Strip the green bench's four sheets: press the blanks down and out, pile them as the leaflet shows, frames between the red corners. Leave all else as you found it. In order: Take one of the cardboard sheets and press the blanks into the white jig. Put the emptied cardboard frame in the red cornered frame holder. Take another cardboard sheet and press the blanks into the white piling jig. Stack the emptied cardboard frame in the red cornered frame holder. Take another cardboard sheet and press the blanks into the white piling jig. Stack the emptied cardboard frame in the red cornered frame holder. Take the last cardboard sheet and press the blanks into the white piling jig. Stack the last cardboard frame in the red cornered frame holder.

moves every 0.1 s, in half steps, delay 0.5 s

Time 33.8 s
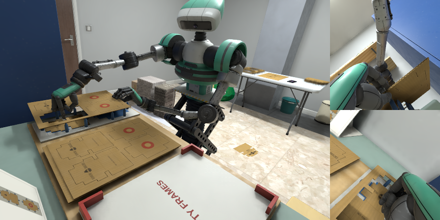C524 R411584414494598482437483424000t521544580i518548625m506544575r490540567l478539560e456543523 L448580469420512442516599499000t515460624i521446624m504447625r487450621l472448610e568591459

R574502565 L519500519
R583504576502498499500 L521498520
R586504577e483510576 L519498516
R585504575e487504568 L514498512
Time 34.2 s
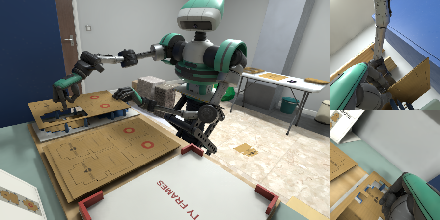C524 R414574417494598482437482425000t521544580i518548625m506544575r490540567l478539560e452541529 L448580470420512442516599499000t515460624i521446624m504447625r487450621l472448610e568591459

R583506572502500496500e492504561 L509500507
R569506561
R554510547 L501500502
R532520530
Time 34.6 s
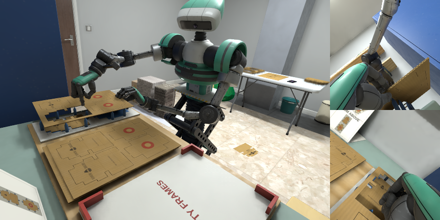C524 R429574431493598481437481425000t521544580i518548625m506544575r490540567l478539560e447545546 L452580473420512442516599499000t515460624i521446624m504447625r487450621l472448610e571593460

R515530514
R508536505
R503536501
R500532500
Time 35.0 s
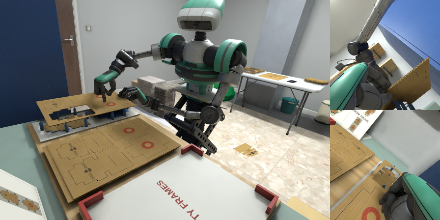C524 R445575445494598481437482425000t521544580i518548625m506544575r490540567l478539560e446546557 L454580475420512442516599499000t515460624i521446624m504447625r487450621l472448610e572593461

R500516500
R500478500
R500440500 L500498500498500501500
R500416500e489464490 L503494501494500506500
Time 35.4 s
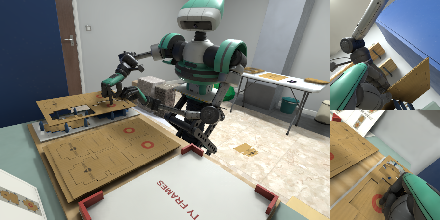C524 R449581448494598482437483425000t521544580i518548625m506544575r490540567l478539560e447549559 L454580475420512442516599499000t515460624i521446624m504447625r487450621l472448610e572593461

R499410498 L503488501488500512500
R491418493 L503480501482500520500e480488482
R486432488 L501474502478500525500e473484481
R481446484 L503472501475500529500
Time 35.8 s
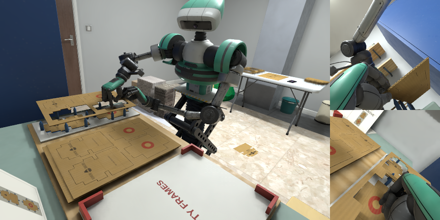C524 R448581448495598482437483425000t521544580i518548625m506544575r490540567l478539560e446548558 L454580475420512442516599499000t515460624i521446624m504447625r487450621l472448610e572593461

R478458478 L504472500475500529500
R472478473 L506476499478500522500
R464492468 L512480493483500518500t500487495i499512495m500502498
R455500460 L533486473489500513500
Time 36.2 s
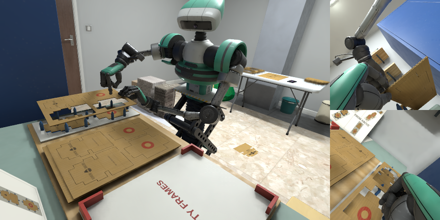C524 R447563447495598482437483425000t521544580i518548625m506544575r490540567l478539560e445541555 L454577475419497441505599489000t515460624i521446625m504447625r487450621l472448610e568591458

R445500451 L550490456493500509500e540494450
R441500444 L558494444496500505500
R437500442e511486449 L556496441497500502500
R434502441e515484447 L547498439495500499500
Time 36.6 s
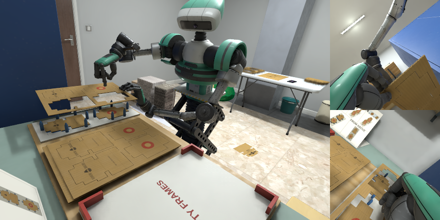C524 R442556442495598483437483424000t521544580i518548625m506544575r490540567l478539560e445539549 L455570475422473444487595472000t515459624i521445625m504447625r487450621l472448610e564588455

R435500443 L538498440493500497500
R440500447498502504500 L519500446495500496500
R445500451 L501500455495500496500
R456500461 L485502460497498495500
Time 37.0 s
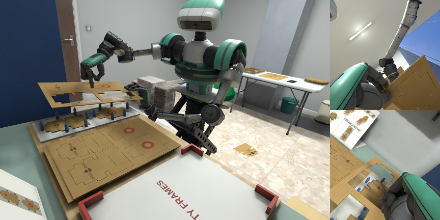C524 R432556433496598483437484424000t521544580i518548625m506544575r490540567l478539560e446538542 L464568467423466445482593468000t515459624i521445625m504447624r487450621l472448610e571587447

R466498471 L479504466497498495500
R482498485 L486504480498500497500
hold
L500498500
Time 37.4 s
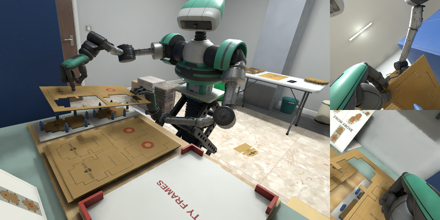C524 R418557420495598483437484424000t521544580i518548625m506544575r490540567l478539560e450534529 L472569455422466447484592465000t515459624i521445625m504447624r487450621l472448610e581584438

hold
R500500500
hold
R500504500 L500502500502498499500i499513495m500501500
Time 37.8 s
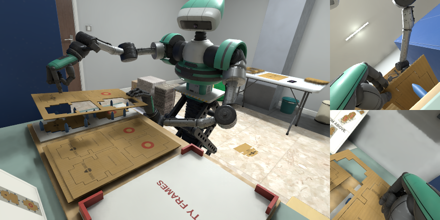C524 R411557414495598483437483424000t521544580i518548625m506544575r490540567l478539560e455531521 L469570447421468447488592463000t515459624i521445625m504447624r487450621l472448610e581583436

R500512500 L498506501505498497500
R500520500 L498510501509496495500
R500524500 L497514499512496493500e501506506
R500528500 L498516501514496492500e503506505
